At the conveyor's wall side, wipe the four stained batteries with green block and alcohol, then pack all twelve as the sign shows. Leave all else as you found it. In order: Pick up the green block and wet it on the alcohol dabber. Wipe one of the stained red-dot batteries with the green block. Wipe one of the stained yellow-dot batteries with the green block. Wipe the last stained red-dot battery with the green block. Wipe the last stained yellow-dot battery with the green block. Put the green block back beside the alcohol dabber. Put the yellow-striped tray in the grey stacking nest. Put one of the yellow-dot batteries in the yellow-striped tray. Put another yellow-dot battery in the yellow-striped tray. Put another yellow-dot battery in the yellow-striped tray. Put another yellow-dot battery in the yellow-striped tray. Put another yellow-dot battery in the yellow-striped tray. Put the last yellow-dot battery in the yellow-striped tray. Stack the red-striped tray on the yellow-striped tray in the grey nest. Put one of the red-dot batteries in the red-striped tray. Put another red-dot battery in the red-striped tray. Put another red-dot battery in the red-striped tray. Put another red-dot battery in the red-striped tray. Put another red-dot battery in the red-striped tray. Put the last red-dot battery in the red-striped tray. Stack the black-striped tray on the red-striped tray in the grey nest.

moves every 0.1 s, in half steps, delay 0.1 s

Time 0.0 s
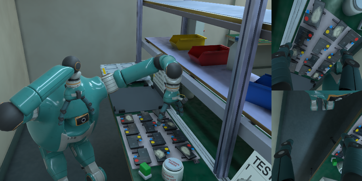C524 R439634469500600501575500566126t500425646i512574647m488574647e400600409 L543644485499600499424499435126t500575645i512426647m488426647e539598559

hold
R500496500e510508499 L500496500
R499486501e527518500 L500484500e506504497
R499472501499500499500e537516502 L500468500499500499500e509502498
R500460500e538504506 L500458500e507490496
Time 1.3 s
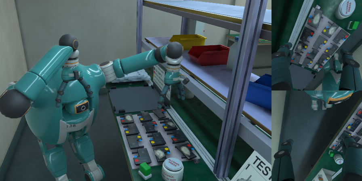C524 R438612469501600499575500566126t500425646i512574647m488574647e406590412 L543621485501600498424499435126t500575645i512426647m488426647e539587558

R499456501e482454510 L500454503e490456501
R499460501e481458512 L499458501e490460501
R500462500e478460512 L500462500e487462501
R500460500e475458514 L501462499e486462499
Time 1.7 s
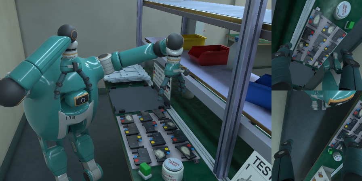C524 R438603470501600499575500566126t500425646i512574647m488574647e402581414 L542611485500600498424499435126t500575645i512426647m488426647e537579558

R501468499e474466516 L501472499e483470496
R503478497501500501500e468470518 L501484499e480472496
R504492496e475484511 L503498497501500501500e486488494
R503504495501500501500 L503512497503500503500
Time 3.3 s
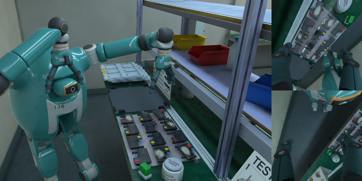C524 R428597469499600501569500573126t500425646i512574647m488574647e391573415 L531607495499600499431499428126t500575645i512426647m488426647e517572564

B485475524
B489481518
R503500501 B493489511
B498496506
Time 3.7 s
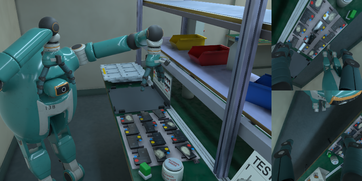C524 R421597468499600501564500577126t500425646i512574647m488574647e387573411 L521607501499600499436499423126t500575645i512426647m488426647e502572570

B500500508
B499500516
B498499527
B497498538
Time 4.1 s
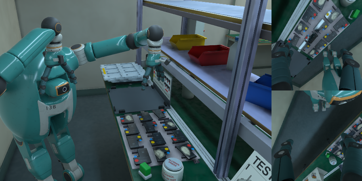C524 R424597470499600501561500579126t500425646i512574647m488574647e390573411 L523608506499600499439499421126t500575645i512426647m488426647e499572573

B496498547
B495497555
B495497562
B494497568
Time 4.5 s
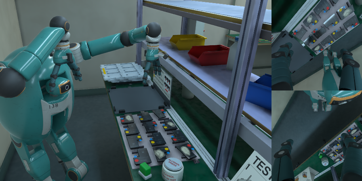C524 R430597478499600500549500587126t500425646i512574647m488574647e403573414 L522608528499600499451499413126t500575645i512426647m488426647e490572589

B494497573
B494496577
B494496580
B493496581
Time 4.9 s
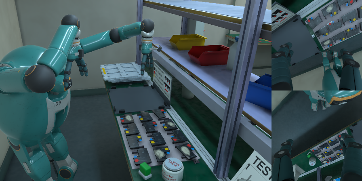C524 R437597491499600500528500596126t500425646i512574647m488574647e425573423 L516607561500600499471499404126t500575645i512426647m488426647e472572613

B493496581
B494496579
B494496576
B494497572
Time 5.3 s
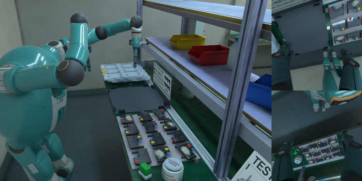C524 R441597507499600500504500600126t500425646i512574647m488574647e446573438 L501607593500600499495499400126t500575645i512426647m488426647e446572633

B495497566
B496497560
B496498553
B496498544
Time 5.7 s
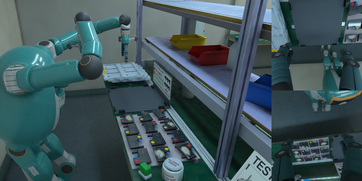C524 R442597520499600500485500599126t500425646i512574647m488574647e460573454 L484607616500600499514499401126t500575645i512426647m488426647e421572645

B497498535
B498499525
B499500515
hold
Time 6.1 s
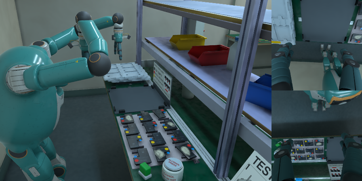C524 R441597526499600500475500597126t500425646i512574647m488574647e467573464 L474607626501600499524499403126t500575645i512426647m488426647e407572650

hold
hold
hold
hold
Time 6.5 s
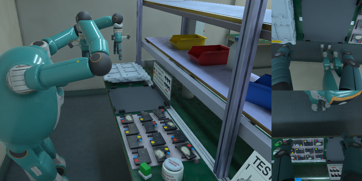C524 R441597526499600500475500597126t500425646i512574647m488574647e467573465 L474607627500600499524499403126t500575645i512426647m488426647e406572650

Rt500501500i500499500m500499500 L486506492e486494508
Rt500510500i500490500m500490500 L468514483e470488516
Rt500512500i500488500m500488500 L444524472e456494526
Rt500511500i500489500m500489500 L427532463e447502531
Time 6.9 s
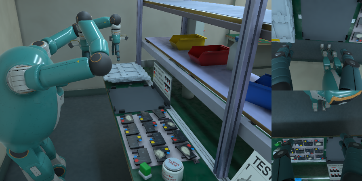C524 R441597527499600500475500597120t500431646i512568647m488568647e467573465 L469609624501600499524499403126t500575645i512426647m488426647e403571652

Rt500508499i500490499m500490499 L414538458
Rt500506500i500489500m500489500 L411540454
Rt500506500i500489500m500489500 L409540453
Rt500506500i500488500m500488500 L409540453
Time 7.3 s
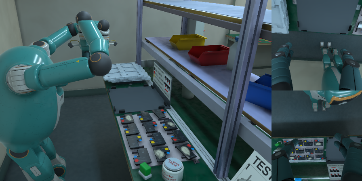C524 R441597527499600500475500597096t500441646i512554647m488554647e467573465 L451618615501600499524499403126t500575645i512426647m488426647e391572658

Rt500507500i500489500m500489500 L412538455
Rt500508500i500489500m500489500 L422534459
Rt500508500i500495500m500495500 L441526468
Rt500509500i500495500m500495500 L460518480
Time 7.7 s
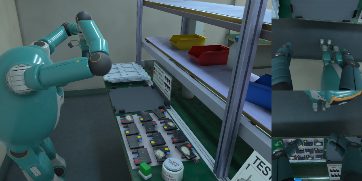C524 R441597527499600500475500597075t500449646i512542647m488542647e467573465 L433625606501600499524499403126t500575645i512426647m488426647e382572661

Rt500509500i500496500m500496500 L482510491
Rt500509500i500496500m500496500
Rt500501500i500496500m500496500 L500500500
Rt500510498i500489498m500489498
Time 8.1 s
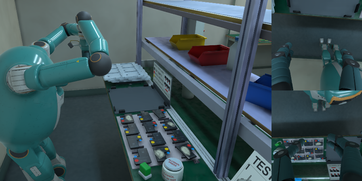C524 R441597527499600500475500597061t500460646i512538647m488538647e467573465 L429627604500600499525499403126t500575645i512426647m488426647e380573662

Rt500503499i500498499m500498499
R498500499t500512498i500494499m500494499
R494502500500502504500t500498501i500505501m500505501
R487504499503506510500
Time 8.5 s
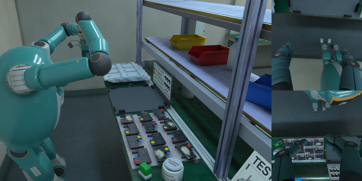C524 R441597526499600500475500597047t500467644i512532646m488532646e467573465 L429627604500600499524499403126t500575645i512426647m488426647e380573662

R481508499503510514500t500495501e499502487
R474508501502514518500e498500484
R466508499502518522500e498504482
R458508498504520529500e499506476
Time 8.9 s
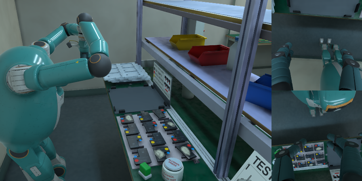C524 R436598526488599502484496599056t500463646i512536647m488536647e467573463 L429627604500600499524499403126t500575645i512426647m488426647e380573662

R451508498501524535500e500510472
R446500500500530539500e498508471
R442492501498536542500e493508467
R437488503496540550500e493510463
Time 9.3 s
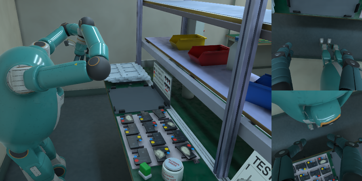C524 R424599526463593507505494600056t500463646i512536647m488536647e467575457 L429627604500600499524499403126t500575645i512426647m488426647e380573662

R434480504491544557500e492512460
R437470507487548561500e493514458
R442456512483554566500e490512455
R450448517476558572500e487512452
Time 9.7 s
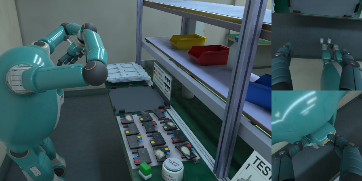C524 R410593528433571519538512592056t500463646i512536647m488536647e465577449 L429627604500600499524499403126t500575645i512426647m488426647e380572662

R463438524469560578500e484512453
R481430531465560585500e480510451
R502428539461562590500e478510451
R525428546455564594500e478508453
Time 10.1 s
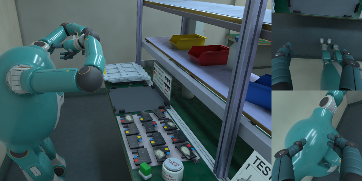C524 R403578534414532541551560561056t500463646i512536647m488536647e461579439 L429627604500600499524499403126t500575645i512426647m488426647e380573662

R547430551451562599500e477504454
R571436554448562604500e476498463
R592444555448560606500e476490467
R611456552448558611500 L500500500
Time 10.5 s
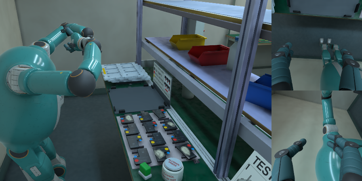C524 R415563546432495573506599513056t500462646i512536647m488536647e457579430 L429627604500600499524499403126t500575645i512426647m488426647e380573662

R622468544454556613500
R631486534457556614500
R635506518463554617500
R634524503468556619500
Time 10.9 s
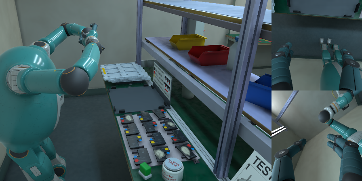C524 R443558555477487596430571493056t500462646i512536647m488536647e452575425 L429627604500600499524499403126t500575645i512426647m488426647e380573662

R628542486473558618500
R620558468478560616500e478482480
R607572452483562614500e477480482
R591580439487564611500e479484483
